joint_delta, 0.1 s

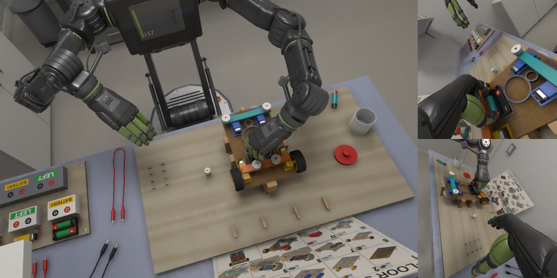R joints 84 39 -47 101 83 -93 12, 488 -139 1061, 0 0 -100, 71 70 0, 96, tips 15 -12 123, 21 106 124, 4 106 125, -13 107 122, -28 104 102. L joints 87 29 -69 48 109 -83 -74, 621 179 949, 16 -3 -99, 0 100 -3, 27, tips 14 -18 124, 15 -76 126, 6 -43 74, -10 -40 66, -22 -39 60. Torso joints 329. Base. Camera 930 26 1712, -46 2 -89, 26 96 -11

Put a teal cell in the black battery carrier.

R501498499496499500498500t500500500i500500500m500500500l500500500 L490493501479503497484503t502503501i500500500m499500500r500501500l500500500 B500500500
